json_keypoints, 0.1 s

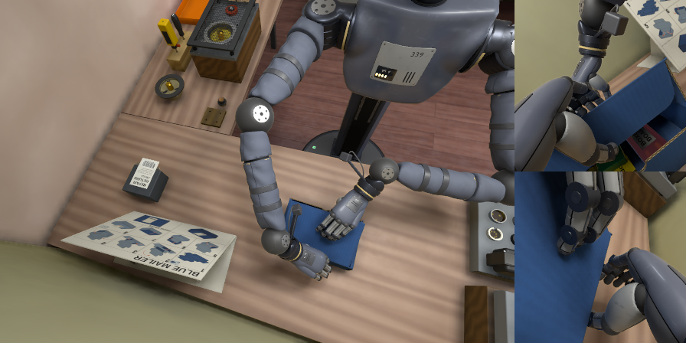R 630 -75 66, 0 2 -100, 10 99 2, 47, tips 14 18 124, 20 80 126, 4 82 125, -13 84 121, -28 87 109. L 517 -65 127, 31 -32 -89, -88 26 -40, 58, tips 14 -12 124, 21 -85 126, 4 -84 125, -13 -85 121, -28 -86 109. Base. Camera 716 -125 929, -33 -23 -91, -33 94 -11
{"right": {"points": [630.2, -77.0, 185.6, 627.1, -108.6, 65.1, 633.7, -41.7, 66.2], "thumb": [14.4, 18.5, 124.1], "index": [20.5, 79.6, 125.6], "middle": [4.0, 81.7, 125.4], "ring": [-12.7, 84.4, 121.4], "little": [-27.6, 87.0, 109.3]}, "left": {"points": [479.8, -26.4, 234.2, 483.3, -55.3, 111.5, 551.7, -75.2, 142.7], "thumb": [14.2, -11.8, 124.3], "index": [21.5, -84.9, 125.7], "middle": [3.5, -84.1, 125.4], "ring": [-12.9, -85.0, 121.4], "little": [-27.9, -86.5, 109.4]}, "base": [0.0, 0.0, 0.000]}

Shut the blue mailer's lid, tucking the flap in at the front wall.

{"right": {"points": [629.8, -77.3, 184.9, 626.4, -112.5, 64.3, 633.6, -38.4, 65.4], "thumb": [15.4, 12.5, 124.1], "index": [21.3, 82.1, 125.6], "middle": [4.0, 83.3, 125.3], "ring": [-12.7, 84.9, 121.5]}, "left": {"points": [483.4, -32.7, 220.8, 482.9, -56.0, 97.0, 551.6, -75.8, 124.1], "thumb": [12.2, -12.8, 124.3], "index": [20.5, -85.9, 125.7], "middle": [4.5, -86.1, 125.4], "ring": [-12.9, -86.9, 121.4], "little": [-27.9, -88.4, 109.4]}, "base": [-0.1, 0.0, 0.000]}
